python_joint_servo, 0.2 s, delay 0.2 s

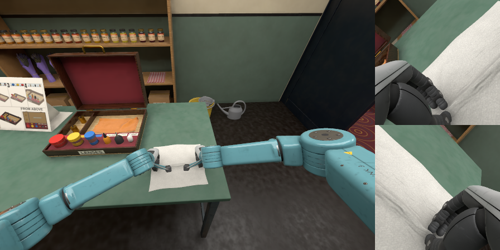R joints 74 26 -106 94 -153 63 -87, 503 -95 12, 0 0 -100, 100 0 0, 5, tips 16 37 120, 21 54 121, 5 61 122. L joints 46 26 -68 95 14 -73 65, 503 104 13, 1 0 -100, -100 0 -1, 10, tips 16 -34 121, 20 -51 121, 4 -66 124. Torso joints 371. Base. Head -5 42. Camera 128 -7 595, 74 -6 -67, -9 -100 0
right.servo_j([1.285, 0.457, -1.847, 1.647, -2.670, 1.107, -1.527])
right.gripper.move(0.005)
right.move_thumb(0.016, 0.037, 0.120)
right.move_index(0.021, 0.054, 0.121)
right.move_middle(0.005, 0.061, 0.122)
left.servo_j([0.794, 0.458, -1.179, 1.666, 0.238, -1.269, 1.143])
left.gripper.move(0.010)
left.move_thumb(0.016, -0.034, 0.121)
left.move_index(0.020, -0.051, 0.121)
left.move_middle(0.004, -0.066, 0.124)
torso.move(0.371)
base.move(0.000, 0.000, 0.000)
head.move(-0.086, 0.734)

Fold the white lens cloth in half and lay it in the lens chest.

right.servo_j([1.283, 0.454, -1.847, 1.637, -2.668, 1.101, -1.529])
right.gripper.move(0.000)
right.move_thumb(0.018, 0.054, 0.115)
right.move_index(0.020, 0.042, 0.118)
right.move_middle(0.005, 0.051, 0.121)
left.servo_j([0.793, 0.456, -1.181, 1.655, 0.236, -1.262, 1.143])
left.gripper.move(0.000)
left.move_thumb(0.018, -0.053, 0.115)
left.move_index(0.020, -0.039, 0.117)
left.move_middle(0.005, -0.055, 0.122)
head.move(-0.084, 0.733)
